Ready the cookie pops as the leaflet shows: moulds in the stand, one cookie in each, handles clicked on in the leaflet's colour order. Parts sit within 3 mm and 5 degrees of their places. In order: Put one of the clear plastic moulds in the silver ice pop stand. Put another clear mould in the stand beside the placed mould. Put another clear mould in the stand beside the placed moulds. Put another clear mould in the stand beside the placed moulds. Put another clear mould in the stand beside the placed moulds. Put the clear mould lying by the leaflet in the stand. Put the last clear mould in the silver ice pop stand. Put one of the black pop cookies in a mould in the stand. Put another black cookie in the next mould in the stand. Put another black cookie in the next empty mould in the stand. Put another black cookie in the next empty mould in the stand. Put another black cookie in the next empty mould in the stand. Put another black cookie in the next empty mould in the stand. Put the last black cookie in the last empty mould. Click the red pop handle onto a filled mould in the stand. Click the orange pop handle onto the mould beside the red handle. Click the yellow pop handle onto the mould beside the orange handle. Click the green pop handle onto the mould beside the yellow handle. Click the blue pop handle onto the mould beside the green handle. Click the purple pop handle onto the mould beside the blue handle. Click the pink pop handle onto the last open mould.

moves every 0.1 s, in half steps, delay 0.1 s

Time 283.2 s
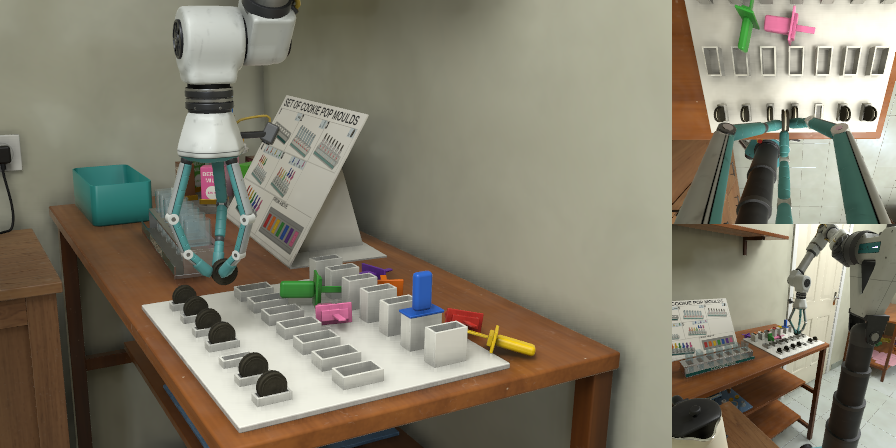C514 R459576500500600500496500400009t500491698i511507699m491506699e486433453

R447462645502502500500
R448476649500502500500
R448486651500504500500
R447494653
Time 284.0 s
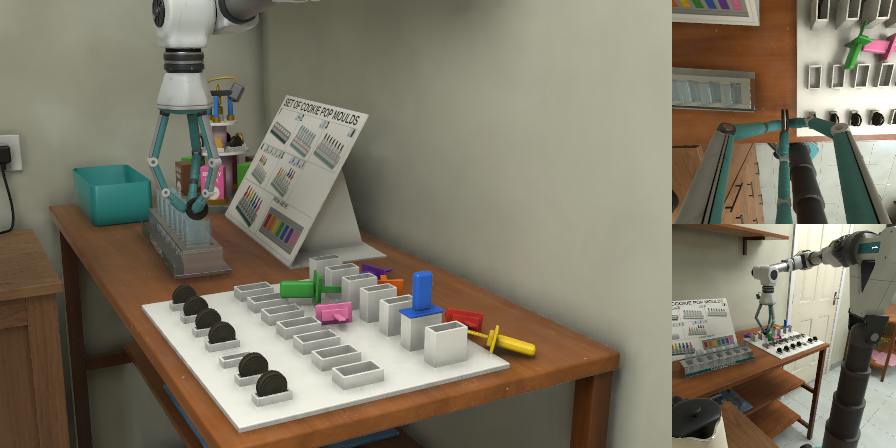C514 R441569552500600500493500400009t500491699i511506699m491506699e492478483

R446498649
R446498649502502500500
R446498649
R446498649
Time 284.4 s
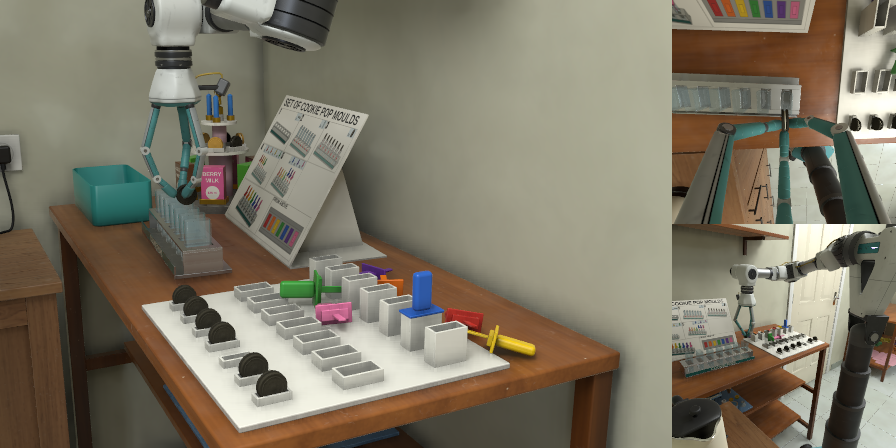C514 R431568580500600499491499400009t500491699i511506699m491506699e482495507

R446498649502502498500
R446496649504504497500
R446498649
R448498649
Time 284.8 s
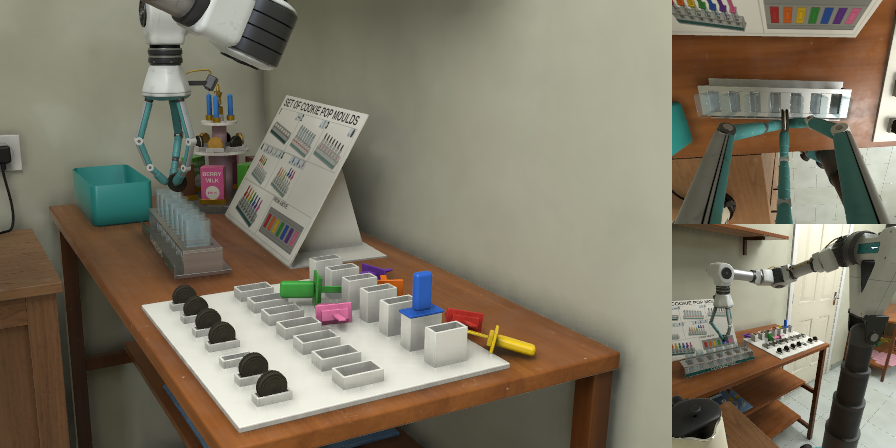C514 R422568606500600499490499401009t500491699i511506699m491506699e467501530

R449500644504502499500
R456506625
R466512597
R480516560
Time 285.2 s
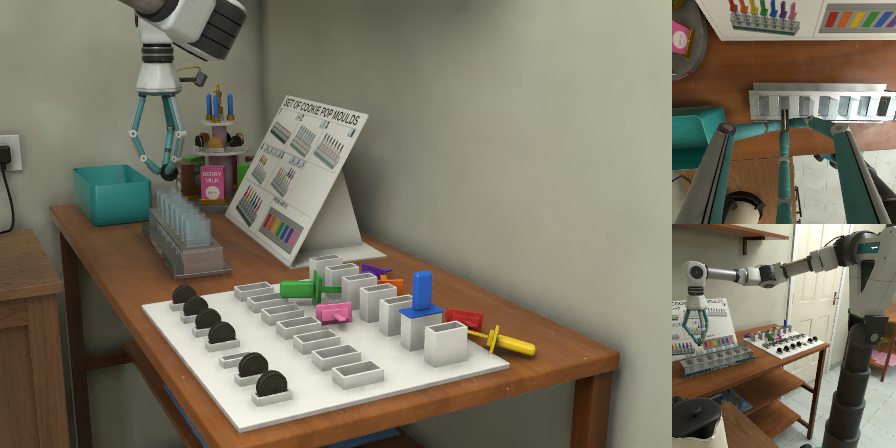C514 R413569632500600499488499401009t500491699i511506699m491506699e447498549

R491516530
hold
R498504500502502500500
hold
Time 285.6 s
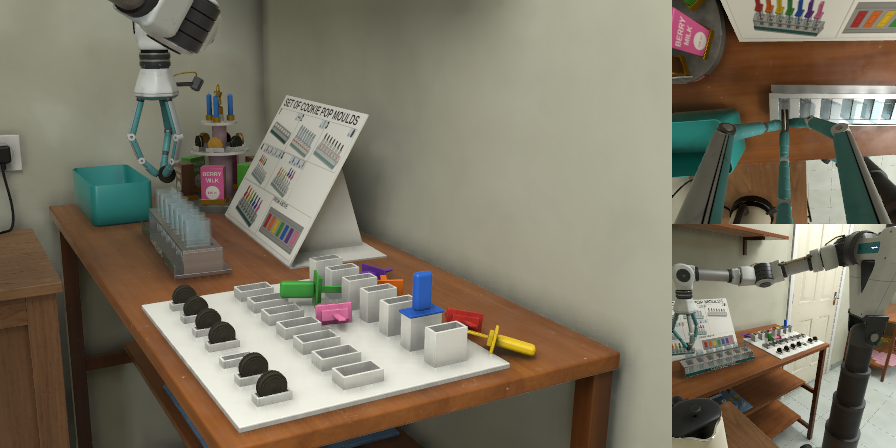C514 R410572640500600500488500401009t500491699i511506699m491506699e439497555

hold
hold
hold
hold
R499496496
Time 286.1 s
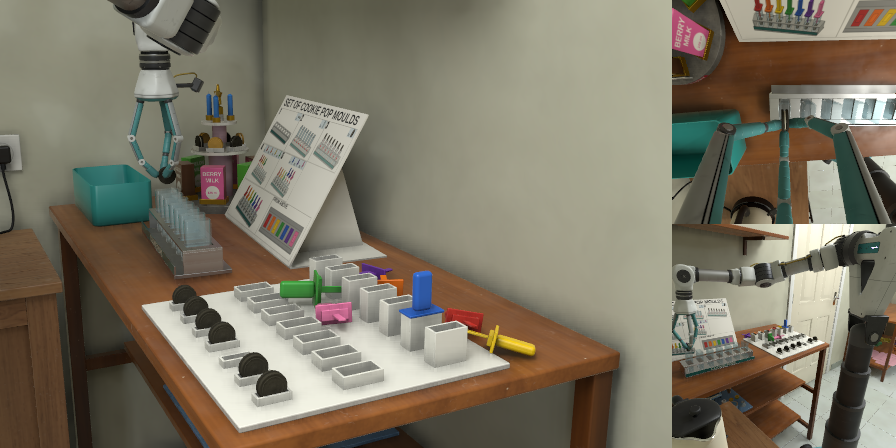C514 R410572641500600501487501401009t500491699i511506699m491506699e438497555

hold
hold
R497496496
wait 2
R498498498498500498500t501506499i490492496m508494497
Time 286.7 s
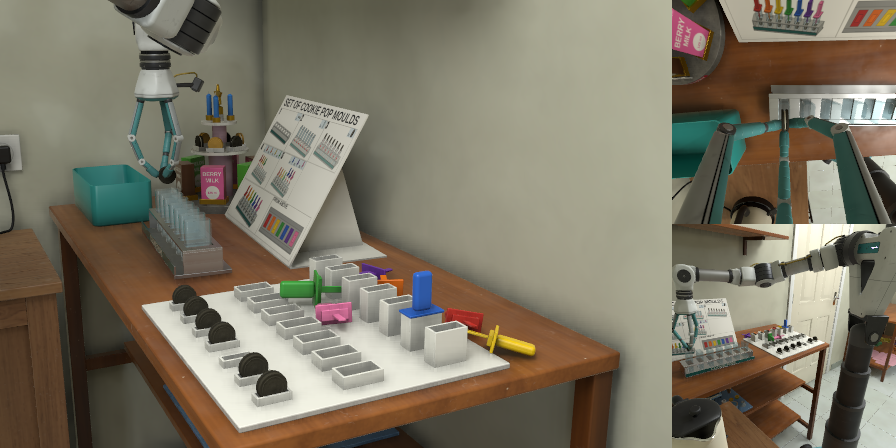C514 R410572640500600501487501401009t500491699i511506699m491506699e439497554

Rt500505499i492493497m506496498
R496502501496500499500t500504499i493494497m504497498
R496508499493500497500i494496498m504498499
R498518498t500504499i495496498m503498499
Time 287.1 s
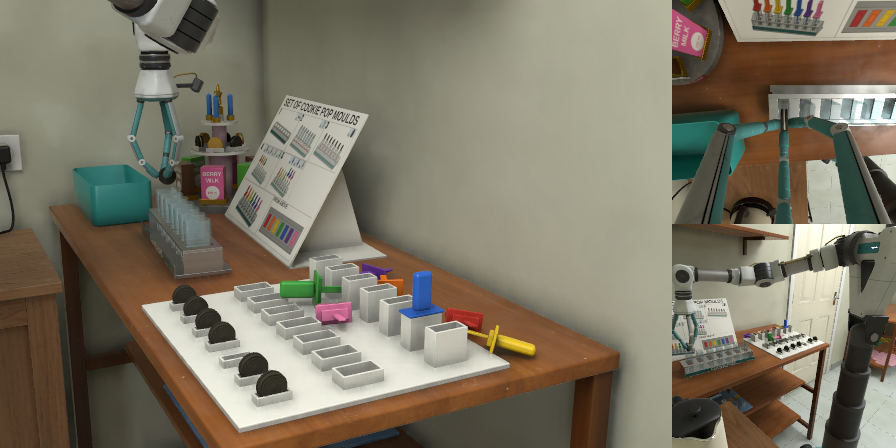C514 R410573640501600499487499401010t500490700i511505699m490505699e437496555

R498524498i496497498
R498524498t500503499m502498499
R497518496t500502499i497498499m502499499
Rt500501500i499499500m501500500
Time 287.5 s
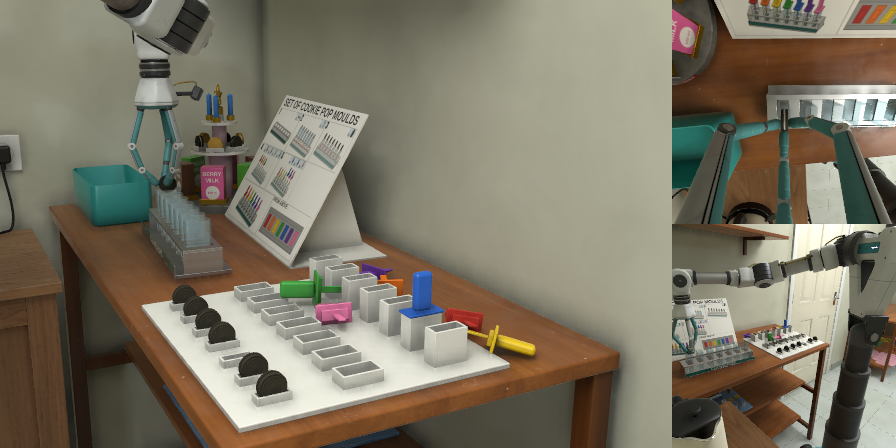C514 R410577640502600497487497401010t500490700i512506699m490506699e434497557

R498502498t500499500i501500500m499500500
Rt500499500i501500500m499501500
Rt500498500i501501500m498501500
Rt500498500i502501500m497501500
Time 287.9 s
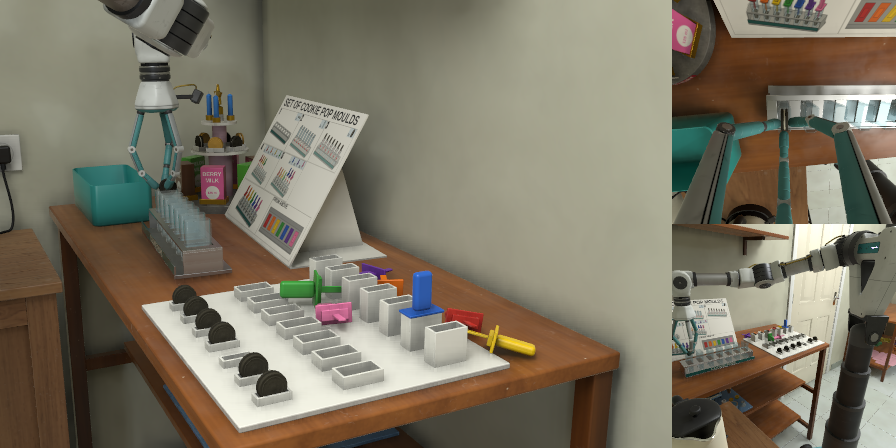C514 R410578641502600497487497401013t500488700i513507699m489506699e434497557

Rt500496500i503502500m497502500
Rt500495500m497502500
Ri500501500
hold
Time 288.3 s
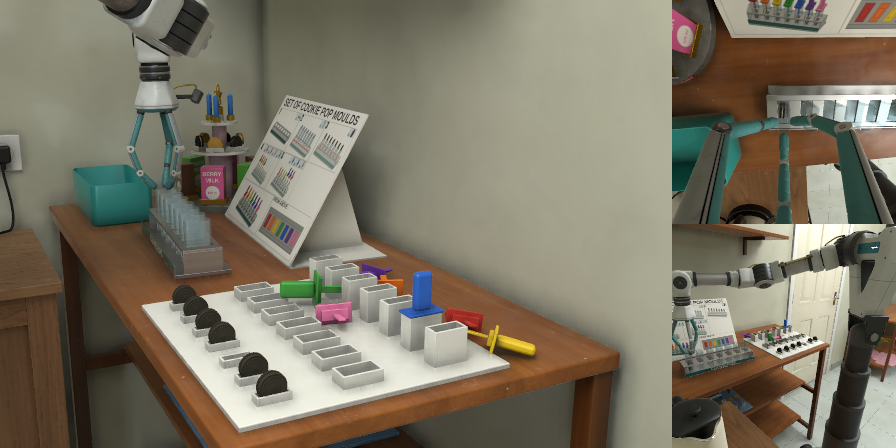C514 R410578641502600497487497401022t500483700i516508699m486508699e434497557

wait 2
R499488494500498500500
R500476490500494500500t500498500i503501500m498501500
R507458470500482502500t500496500i504502500m496502500
R517446444500466502500m497502500
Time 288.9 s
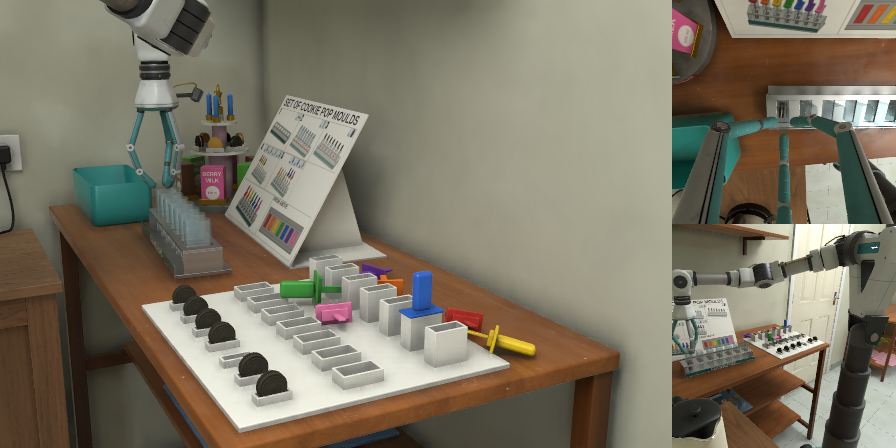C514 R410577640502600497488497401023t500482700i515509699m485509699e435497556

R531446406500444502500
R542454375498426502500
R548472352496412503500
R551484343497406505500
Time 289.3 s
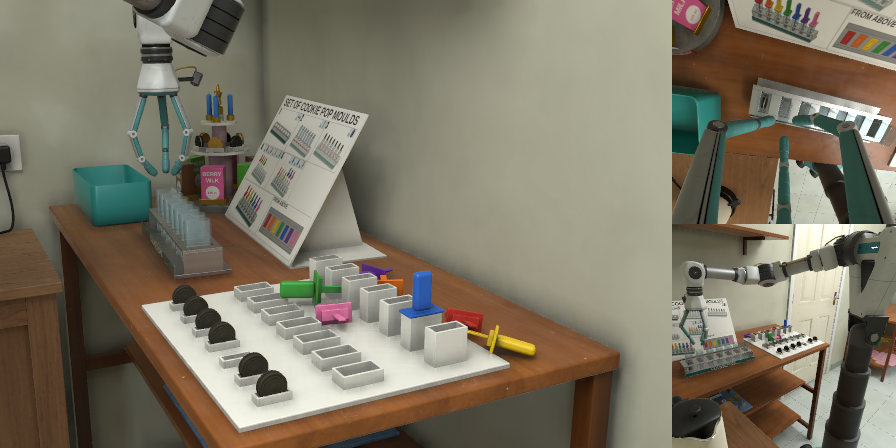C514 R415568627502600498518498402030t500478700i519510699m482511700e452497546

R550494339497404505500
R550498339497402505500
R550498339496402503500
R550498341496402503500
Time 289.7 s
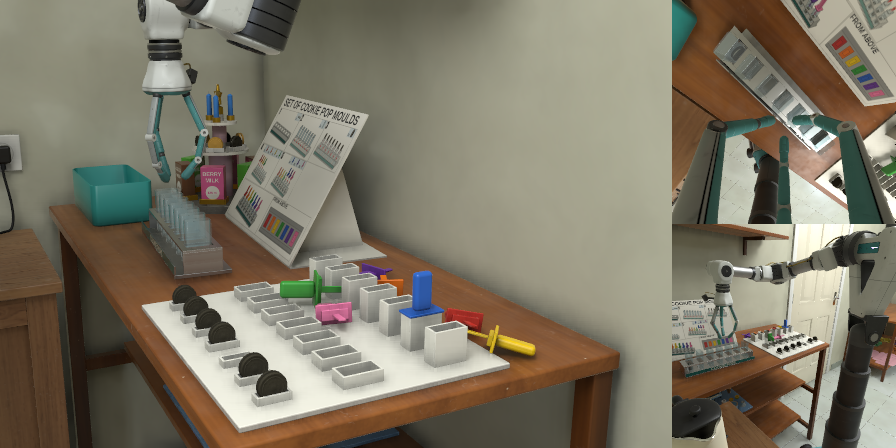C514 R425566600501600499569498427030t500478700i519511699m482511700e473495526

R552496341496402503500
R552498341496402503500
R552498341498402502500
R550498341498404502500
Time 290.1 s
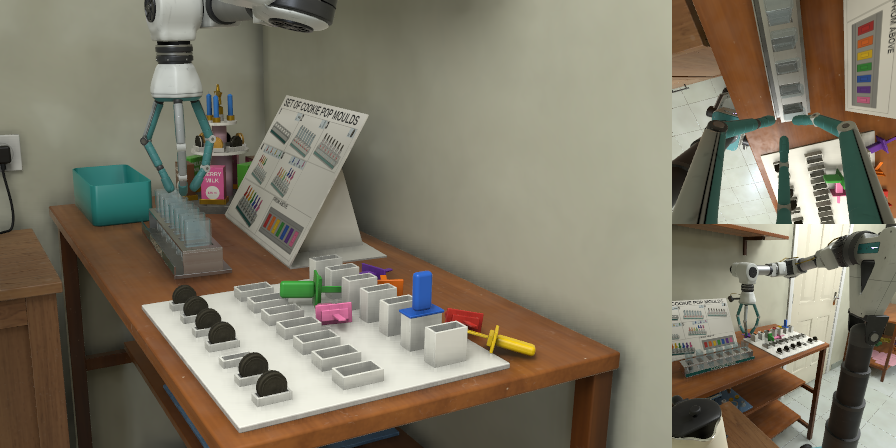C514 R435566572501600499598499479030t500478700i519511699m482511700e487487502

R550496341498404502500
R550498341498404502500
R551506343498404502500
R549516346498404502500
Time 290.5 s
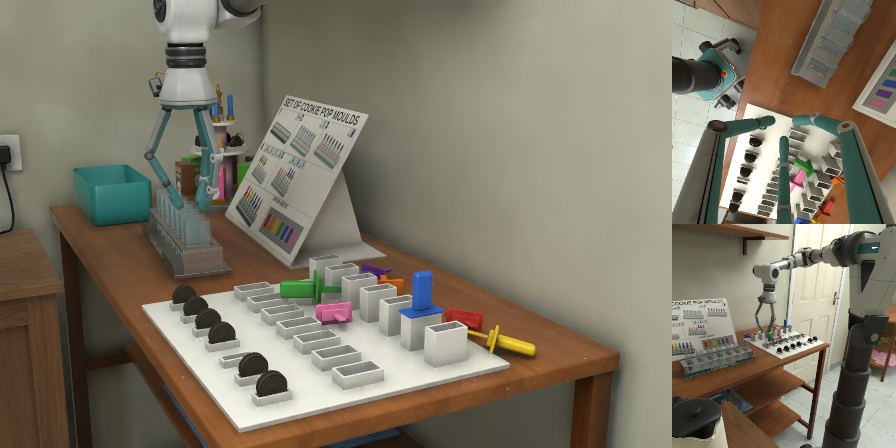C514 R445567544501600500593499537030t500478700i519511699m482511700e494468476

R548530350498406502500
R548544354498408502500
R549554356500410500500
R547558358500412500500e473426458
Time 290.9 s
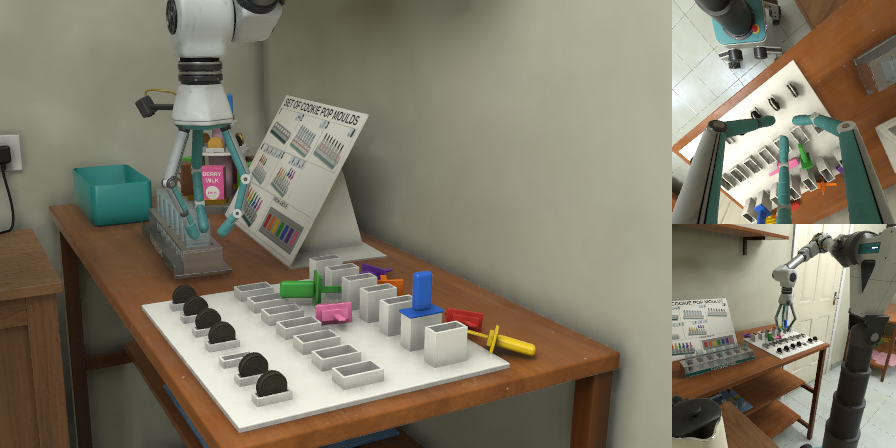C514 R454572518500600500558500582030t500478700i519511699m482511700e491446457

R540558376500424500500e482452477
R532556399500438500500e493476493
R518544436500460500500
R508532466498478500500
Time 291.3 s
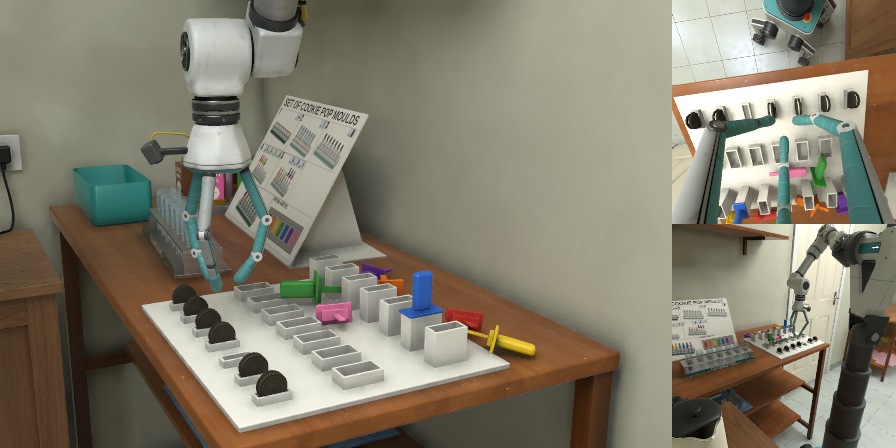C514 R462582495500600501513499599030t500478700i519511699m482511700e487436451

R500516488
hold
hold
hold
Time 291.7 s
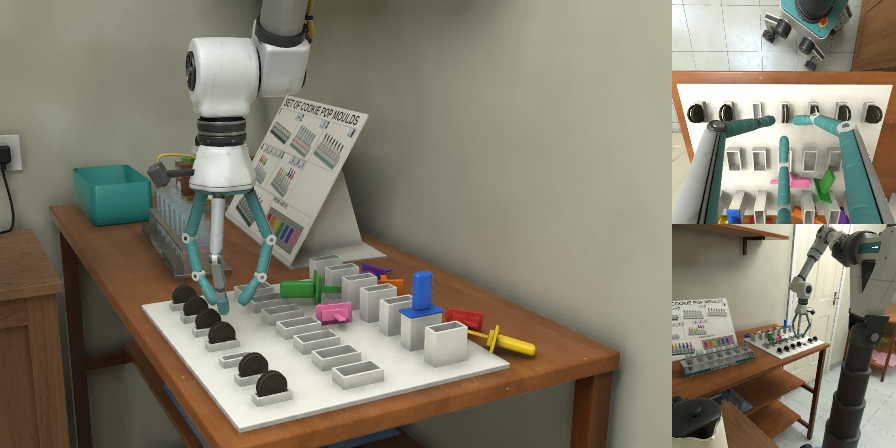C514 R464587491499600500504500600030t500478700i519511699m482511700e488437452

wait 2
R496500503
hold
R496500503
hold
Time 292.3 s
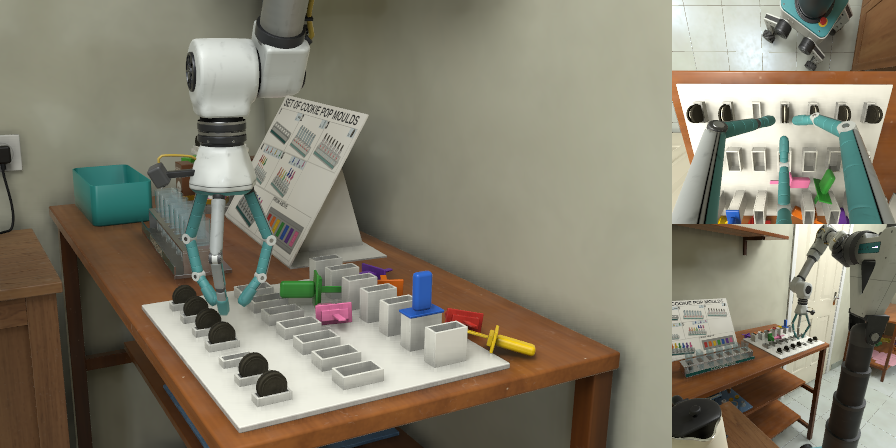C514 R464587491500600500504500600030t500478700i519511699m482511700e488437453

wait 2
R496502501
R496506501502498500500
R496518501
R496528501
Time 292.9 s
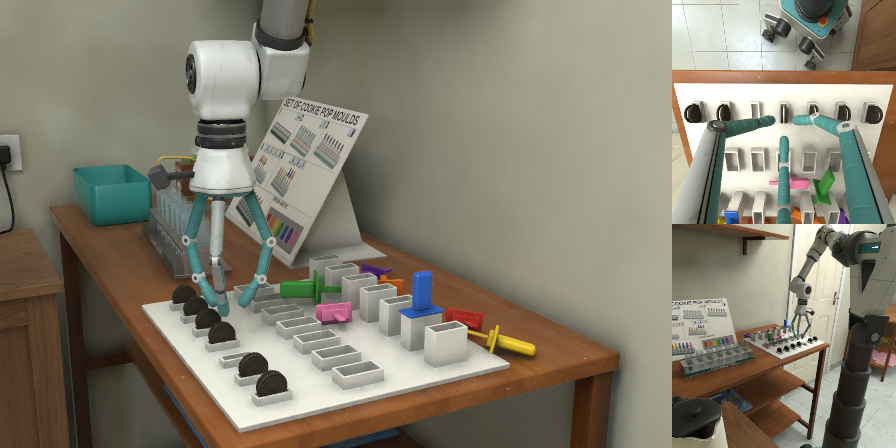C514 R464588492500600500503500600030t500478700i519511699m482511700e488438453

R496536499
R496538499t500504500i498499500m502498500
R498530498t500506500i496498500m504497500
R496522499t500506500
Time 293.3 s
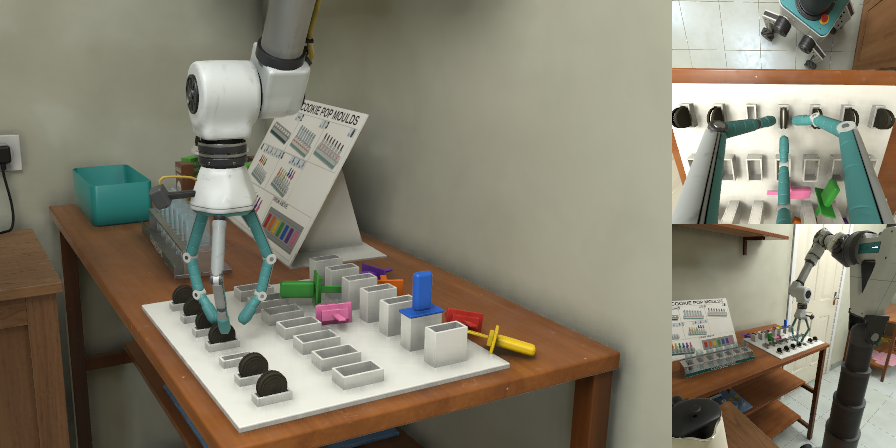C514 R464594492499600501503499600027t500480700i518510699m483510699e490443455

Rt500506500i496498500m504498500
R496504499t500506500i496498500m504498500
Rt500506500i496498500m504498500
Rt500506500i496498500m504498500
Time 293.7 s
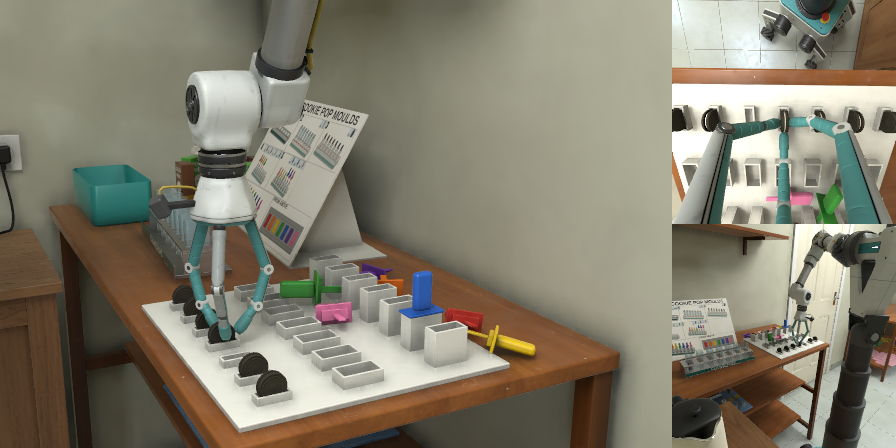C514 R463596492500600501503499600014t500488700i513507699m488507700e491446457

Rt500501499i496498500m501500500
Rt500505498i496497498m505497498
Rt500509496i491494496m510494496
Rt500511496i489493495m513492495
Rt500508497i491494496m510494496
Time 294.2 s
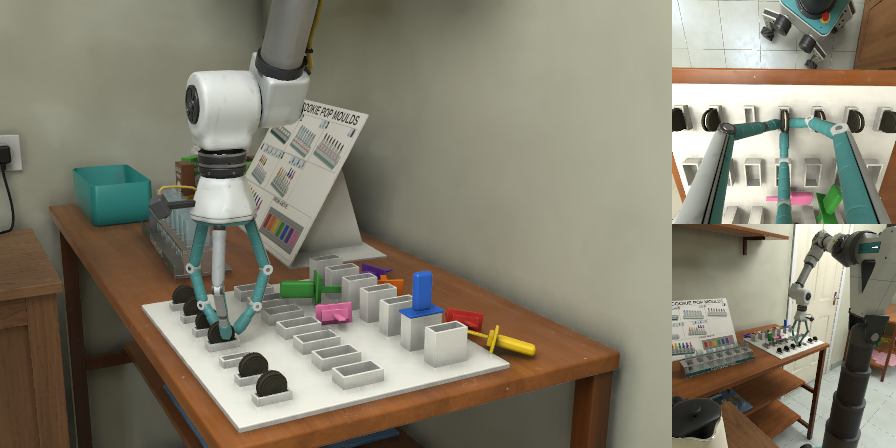C514 R463596492500600501503499600011t500490700i511507699m489507699e491446457

Rm509494496
hold
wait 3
R496488499
R496476499
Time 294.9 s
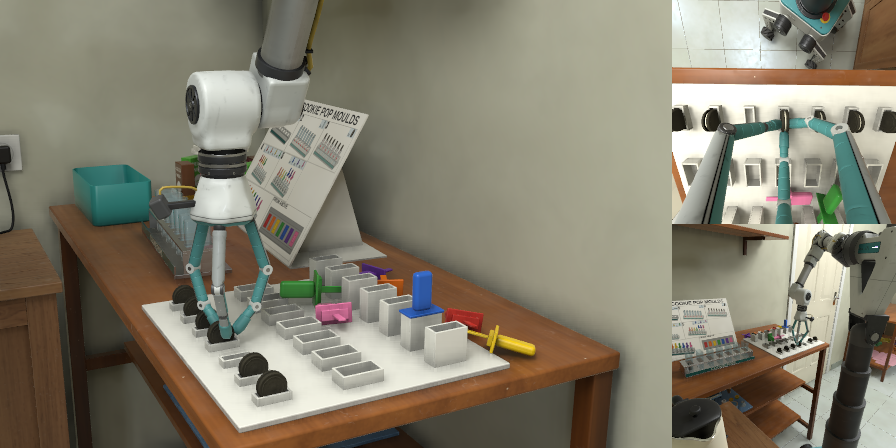C514 R463596492500600501503499600010t500491699i511507699m490506699e491446457

R494456503500504498500
R492440512500510500500
R482428539500526500500e485466474
R473424567500544500500
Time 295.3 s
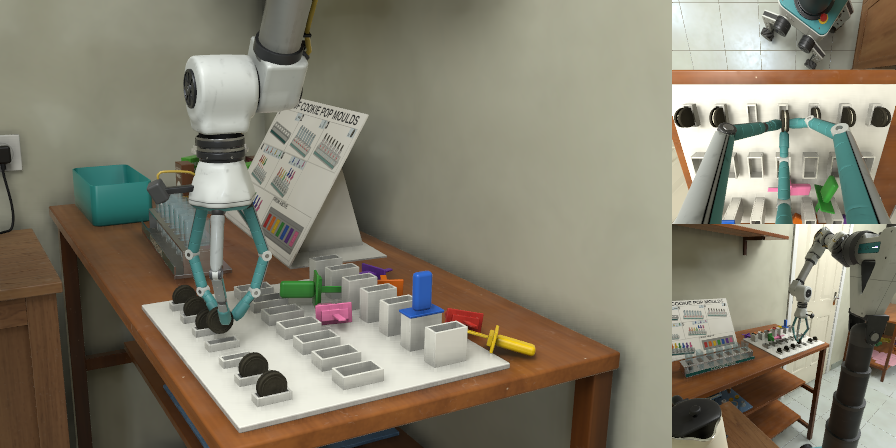C514 R463590492500600501505499600010t500491699i511507699m490506699e489441454

R460426602500566500500
R454428623500584500500
R448434639500592500500
R447440643500596500500t500509497i490492496m510494496
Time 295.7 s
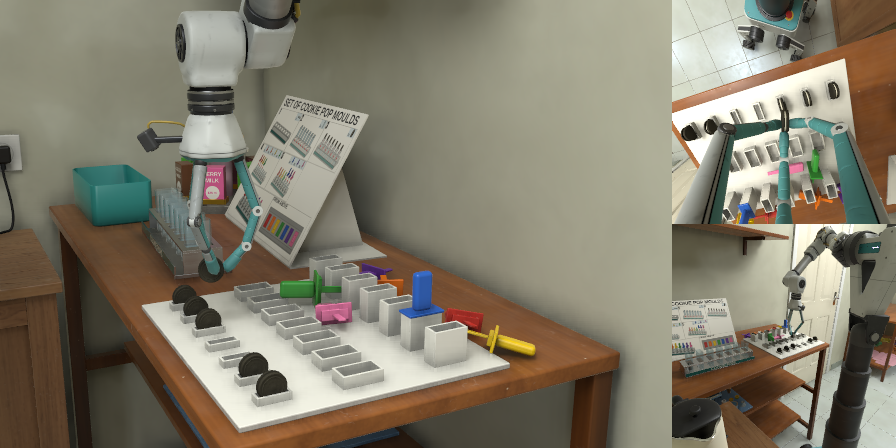C514 R458577508500600501540499592010t500491699i511507699m490506699e489442453

R446456647500598500500i489491495m511493495
R446470649500602500500t500511497i488491495m513492495
R445486653502604500500t500511496m512492495
R445492655502606500500
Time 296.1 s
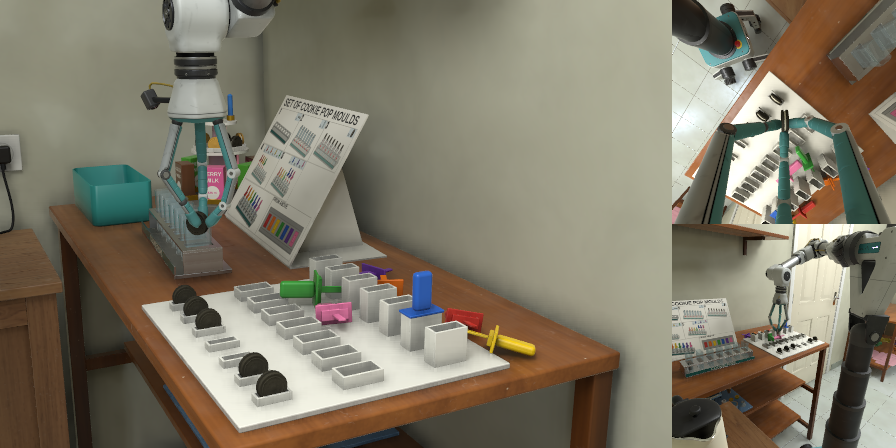C514 R449569533500600500584500554009t500491699i511506699m490506699e494460467

R443498654502606500500
R443498654502606500500e468600635
R443498654502604500500e456582637
R443496654502604498500
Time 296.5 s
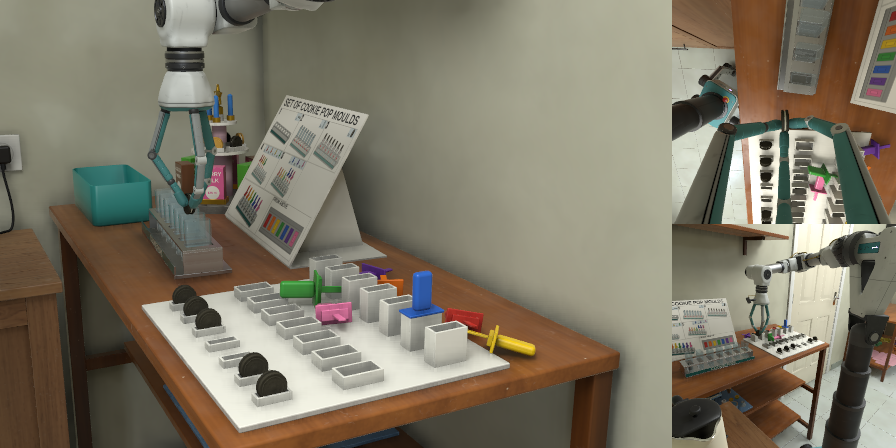C514 R439569561499600500600500492009t500491699i511506699m490506699e491481491

R442496652502604498500
R442498652502604498500
R444498651502604500500
R444498649502604500500
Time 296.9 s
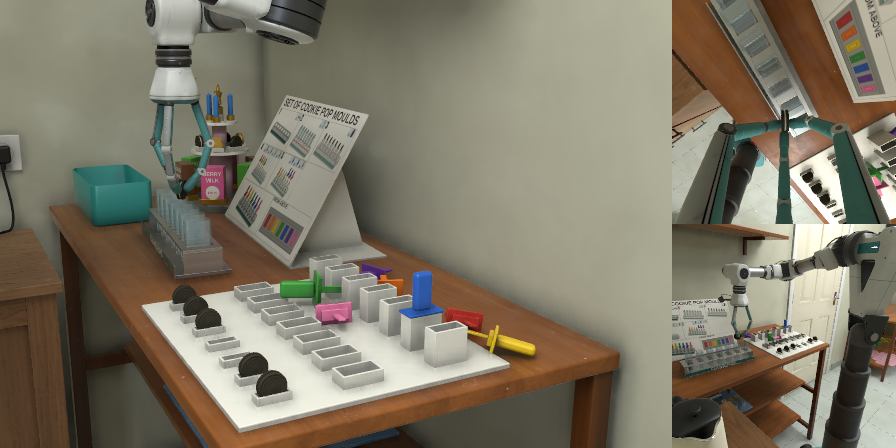C514 R429568589500600499575500434009t500491699i511506699m490506699e479493516

R446498649504604497500
R447500645504600497500
R454506625504588497500
R462512600502570498500
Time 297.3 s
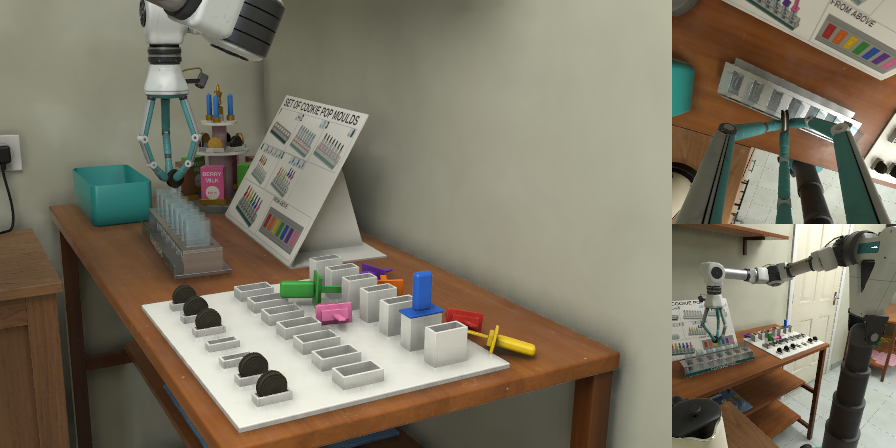C514 R420569615500600499522499402009t500491699i511506699m490506699e462498537

R476516563504546497500
R489516532504524499500i487491494
R497510509t500509497i489492495m509493496
R500504500502502500500t500507498i491493496m507494497
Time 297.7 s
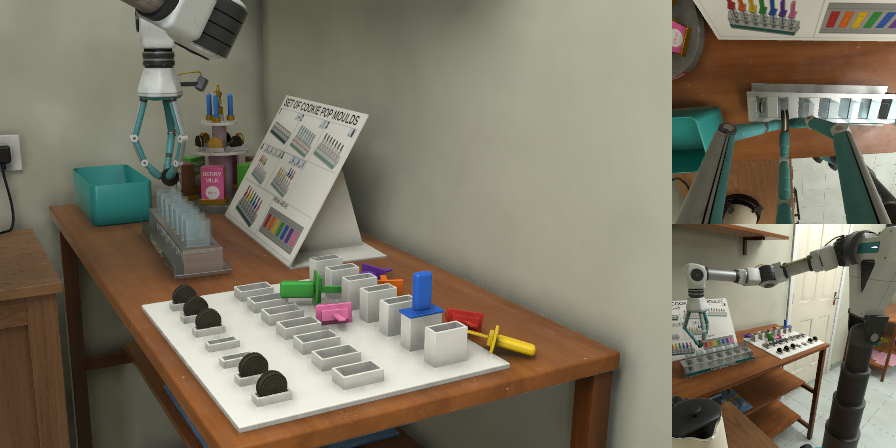C514 R414571630500600499488499401009t500491699i511506699m490506699e449498547

hold
hold
Rm508495497
hold
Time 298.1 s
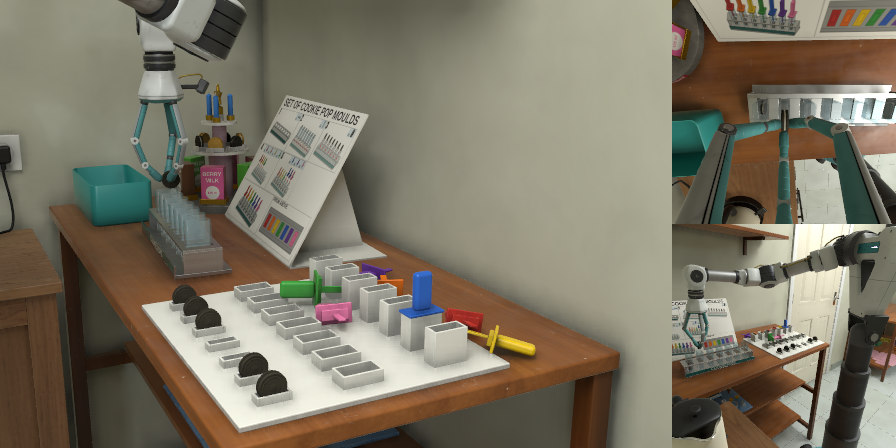C514 R414572630500600500487500401010t500490700i511506699m490506699e449499547

hold
R497496496
hold
R499496494
hold
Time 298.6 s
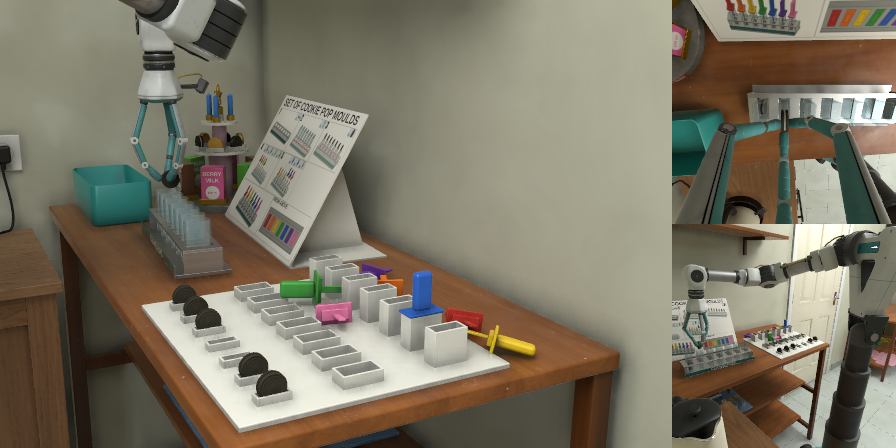C514 R414572630500600500488500401010t500490700i511506699m490506699e449499547

hold
R498498498
hold
Rt500506498i494494497m505496498
R498498500t500505499i495495498m503497499
R498502502498500498500i496496498m502498499
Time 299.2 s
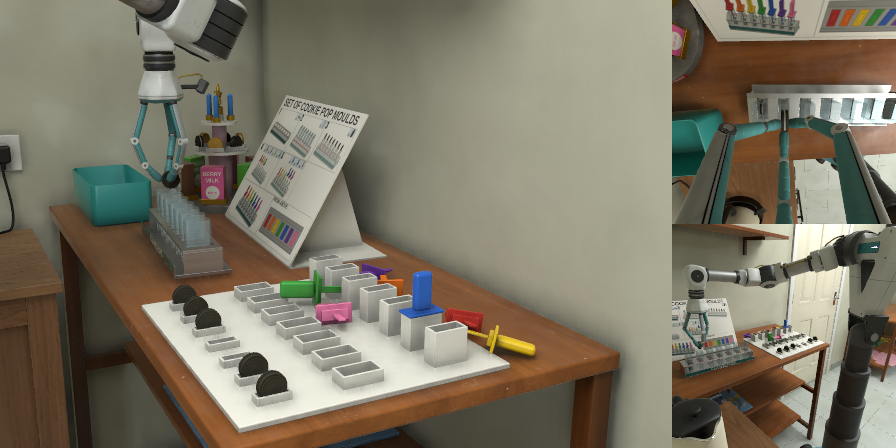C514 R415572630500600500488500401010t500490700i511506699m490506699e450499547

R498506502496500499500t500505498
R498514502
R498522500
R498524498t500504499i496497499
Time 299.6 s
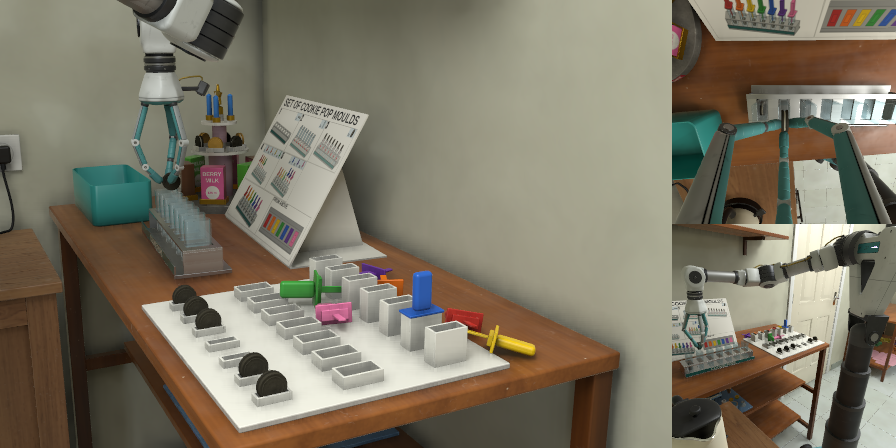C514 R415574630501600498488498401011t500490700i511506699m489506699e448499548

R497522496i497497499
R497512496t500502500i498498500m501499500
R498506498t500500499i500499500m500501500
Rt500499500i501500500m499501500
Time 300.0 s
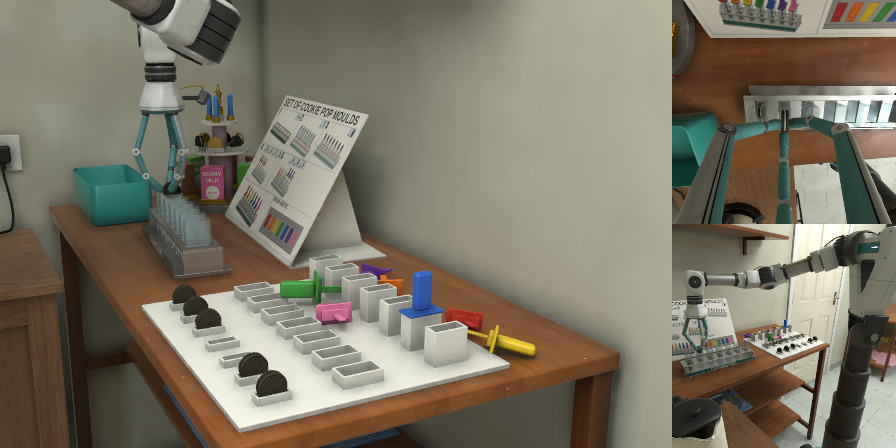C514 R415578630501600498488498401011t500490700i511507699m489506699e447500548

R498498498t500498500i501501500m498501500
Rt500498500i502501499m498501500
Rt500497500i502501500m497501500
Rt500495500i503501500
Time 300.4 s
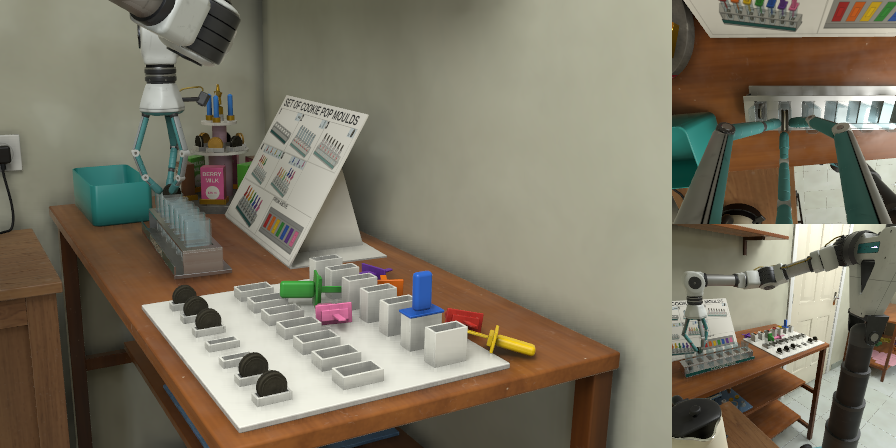C514 R415578630501600498488498401015t500488700i513507699m487508699e447501548

Ri501501500
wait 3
Ri500500501
hold
hold
R499488496
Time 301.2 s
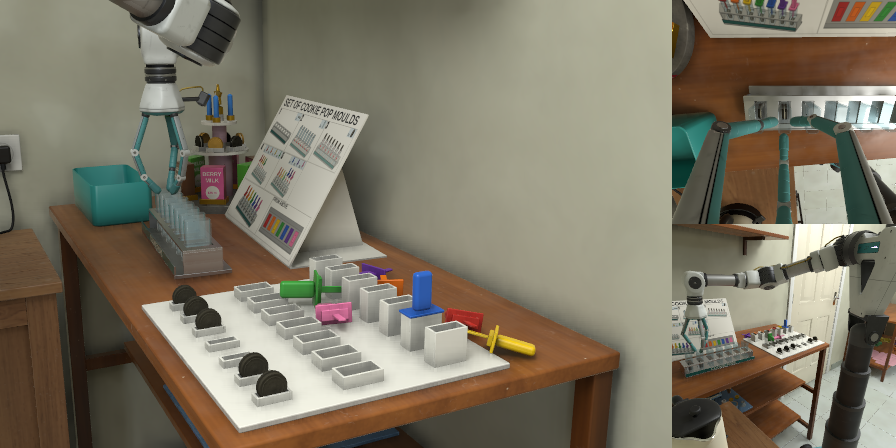C514 R415578630501600498488498401022t500483700i515509700m485508699e447501548

R501478492500496500500t500498500i502501500m498501500
R506460475500484500500t500496500i504502500m496502500
R512448451500466500500
R523446419500442500500
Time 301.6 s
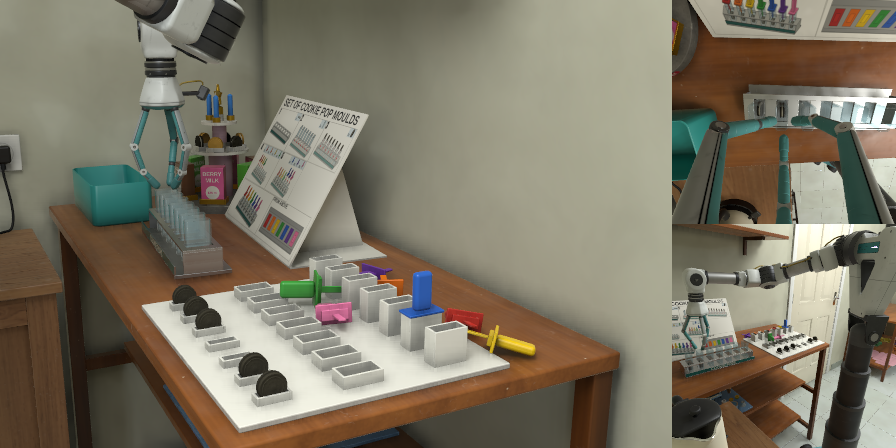C514 R416574628501600498493498400028t500480700i517510700m483510699e449500547

R534454389498422502500
R542470365498406502500
R544484355498396502500
R545494348498392502500
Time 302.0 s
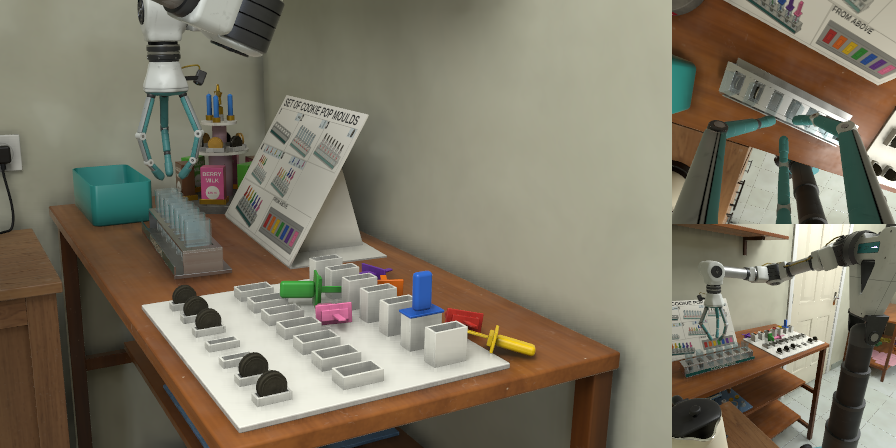C514 R422567609501600499540499408030t500479700i519511700m481510699e464497535

R545496346496390503500
R545496346496390501500
R545498348496390501500
R545498348496390503500
